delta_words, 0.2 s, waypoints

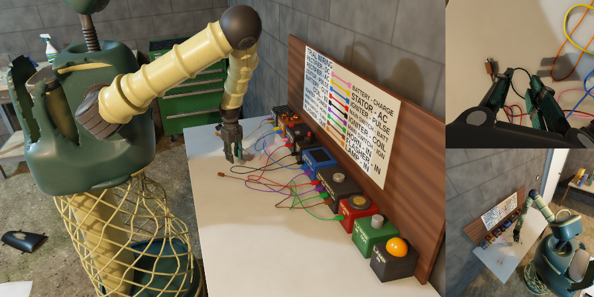R -18 779 1237, 1 100 1, 83 -1 55, 34. Base. Camera 850, -4 51 86, 100 9 0

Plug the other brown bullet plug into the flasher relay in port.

R left 32 down 10 near 31 tipnear 1 ccw 16 B500500500
